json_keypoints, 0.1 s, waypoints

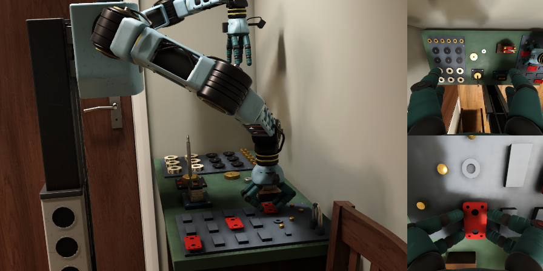R 432 -137 810, 0 0 -100, -100 1 0, 32, tips 19 -24 109, 19 24 109, -19 24 109, -19 -24 109. L 441 216 1193, 0 0 -100, 0 -100 0, 112, tips 19 66 131, 19 -66 131, -19 -66 131, -19 66 131. Base. Camera 99 -1387 1305, 13 97 -21, 99 -14 -5
{"right": {"points": [432.5, -137.4, 930.1, 458.4, -137.7, 810.1, 406.5, -137.2, 810.1], "thumb": [18.6, -23.9, 108.7], "index": [18.6, 24.1, 109.1], "middle": [-18.6, 24.1, 109.0], "ring": [-18.6, -23.8, 108.8]}, "left": {"points": [441.6, 215.7, 1312.8, 441.4, 149.7, 1192.9, 441.4, 281.4, 1192.8], "thumb": [18.6, 66.1, 131.0], "index": [18.6, -66.1, 131.0], "middle": [-18.6, -66.1, 131.0], "ring": [-18.6, 66.1, 131.0]}, "base": [0.0, 0.0, 0.000]}

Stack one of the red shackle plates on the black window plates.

{"right": {"points": [432.4, -137.2, 930.2, 453.9, -137.5, 810.2, 411.0, -137.0, 810.2], "thumb": [18.6, -18.9, 108.7], "index": [18.6, 19.1, 109.1], "middle": [-18.6, 19.1, 109.0], "ring": [-18.6, -18.8, 108.8]}, "left": {"points": [441.6, 216.5, 1312.6, 441.6, 150.6, 1192.7, 441.5, 282.3, 1192.6]}, "base": [-0.3, -0.2, 0.000]}
